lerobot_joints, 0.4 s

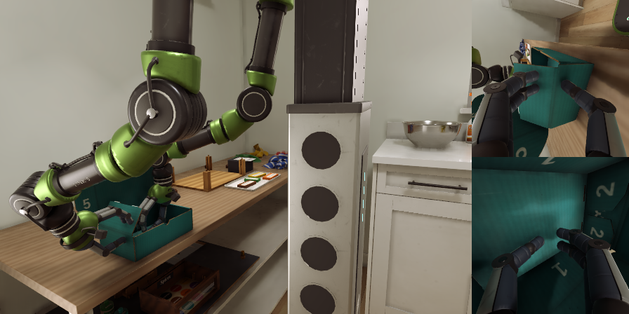R joints -20 4 66 -3 -72 -64, 439 -19 28, 6 59 -81, 8 80 59, 19, tips 0 -18 145, 12 18 146, -12 18 147. L joints 13 -2 70 27 -79 -116, 386 116 87, -9 -92 -37, 4 37 -93, 33, tips 0 25 144, 12 -26 146, -12 -24 145. Torso joints 790. Base. Camera -219 609 407, 46 -87 -18, -88 -47 -3
{"right_j1.pos": -19.7, "right_j2.pos": 4.1, "right_j3.pos": 66.2, "right_j4.pos": -3.5, "right_j5.pos": -71.7, "right_j6.pos": -63.6, "right_grip.pos": 15, "right_thumb_x.pos": 0.0, "right_thumb_y.pos": -18.3, "right_thumb_z.pos": 145.5, "right_index_x.pos": 11.5, "right_index_y.pos": 17.9, "right_index_z.pos": 146.2, "right_middle_x.pos": -11.5, "right_middle_y.pos": 17.6, "right_middle_z.pos": 146.5, "left_j1.pos": 12.8, "left_j2.pos": -1.8, "left_j3.pos": 70.4, "left_j4.pos": 27.0, "left_j5.pos": -79.1, "left_j6.pos": -116.0, "left_grip.pos": 26, "left_thumb_x.pos": 0.0, "left_thumb_y.pos": 25.3, "left_thumb_z.pos": 144.1, "left_index_x.pos": 11.5, "left_index_y.pos": -25.6, "left_index_z.pos": 145.8, "left_middle_x.pos": -11.5, "left_middle_y.pos": -24.4, "left_middle_z.pos": 145.3, "t1.pos": 789.8, "forward.pos": 0.0, "left.pos": 0.0, "turn_left.pos": 0.0}

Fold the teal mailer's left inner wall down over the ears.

{"right_j1.pos": -19.6, "right_j2.pos": 4.4, "right_j3.pos": 64.6, "right_j4.pos": -3.8, "right_j5.pos": -70.7, "right_j6.pos": -63.6, "right_grip.pos": 39, "right_thumb_x.pos": 0.0, "right_thumb_y.pos": -47.5, "right_thumb_z.pos": 149.2, "right_index_x.pos": 11.5, "right_index_y.pos": 17.2, "right_index_z.pos": 145.9, "right_middle_x.pos": -11.5, "right_middle_y.pos": 17.9, "right_middle_z.pos": 146.6, "left_j1.pos": 8.5, "left_j2.pos": -5.2, "left_j3.pos": 78.0, "left_j4.pos": 20.2, "left_j5.pos": -78.1, "left_j6.pos": -107.6, "left_grip.pos": 38, "left_thumb_x.pos": 0.0, "left_thumb_y.pos": 32.2, "left_thumb_z.pos": 145.8, "left_index_x.pos": 11.5, "left_index_y.pos": -31.5, "left_index_z.pos": 146.4, "left_middle_x.pos": -11.5, "left_middle_y.pos": -35.2, "left_middle_z.pos": 147.4, "t1.pos": 788.9, "forward.pos": 0.0, "left.pos": -0.1, "turn_left.pos": 0.0}
